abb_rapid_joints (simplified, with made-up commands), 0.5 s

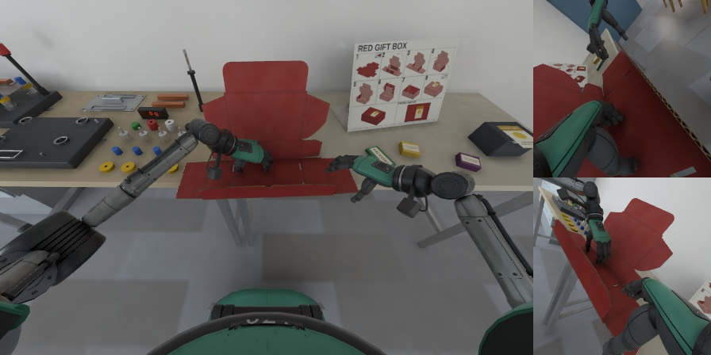R joints -9 40 10 126 69 -58 -24, 431 -219 856, 19 27 -94, 76 57 31, 93, tips 15 -6 124, 21 102 125, 4 102 125, -13 103 121, -28 102 103. L joints 47 32 -47 97 65 -65 -45, 517 44 817, 22 1 -98, -12 99 -2, 69, tips 13 -5 124, 19 -89 125, 4 -89 125, -13 -90 122, -28 -91 109. Torso joints 232. Base. Head 0 45. Camera 137 -1 1275, 60 0 -80, 0 -100 0
T_ROB_R: MoveAbsJ [-8.7,39.7,10.4,126.0,69.3,-57.6,-23.5], v10, fine, tool0;
T_ROB_R: g_MoveTo 92.7;
T_ROB_R: Set_thumb [15.3,-5.6,124.3];
T_ROB_R: Set_index [20.9,102.0,124.9];
T_ROB_R: Set_middle [4.2,102.1,125.0];
T_ROB_R: Set_ring [-12.7,103.0,121.4];
T_ROB_R: Set_little [-28.3,102.3,103.5];
T_ROB_L: MoveAbsJ [46.8,32.0,-47.1,96.8,65.2,-65.2,-45.2], v10, fine, tool0;
T_ROB_L: g_MoveTo 69.0;
T_ROB_L: Set_thumb [13.1,-4.7,123.8];
T_ROB_L: Set_index [18.6,-88.8,124.9];
T_ROB_L: Set_middle [3.9,-88.6,125.0];
T_ROB_L: Set_ring [-12.6,-90.2,121.5];
T_ROB_L: Set_little [-28.0,-91.2,108.6];
Set_torso [232.3];
Set_base [0.0,0.0,0.0];
Set_head [0.1,45.0];

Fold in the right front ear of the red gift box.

T_ROB_R: MoveAbsJ [0.7,33.6,-2.4,121.9,56.5,-54.8,-17.6], v150, fine, tool0;
T_ROB_R: g_MoveTo 80.1;
T_ROB_R: Set_thumb [15.2,2.8,125.5];
T_ROB_R: Set_index [20.8,94.2,125.8];
T_ROB_R: Set_middle [4.2,97.5,125.1];
T_ROB_R: Set_ring [-12.7,98.1,121.4];
T_ROB_R: Set_little [-27.8,98.5,105.3];
T_ROB_L: MoveAbsJ [46.3,31.8,-47.5,95.5,65.4,-64.8,-46.2], v20, fine, tool0;
T_ROB_L: g_MoveTo 68.7;
T_ROB_L: Set_thumb [15.1,-5.4,124.3];
T_ROB_L: Set_index [20.6,-88.5,125.5];
T_ROB_L: Set_middle [3.9,-88.2,125.1];
T_ROB_L: Set_ring [-12.7,-90.1,121.5];
T_ROB_L: Set_little [-28.0,-91.2,108.8];
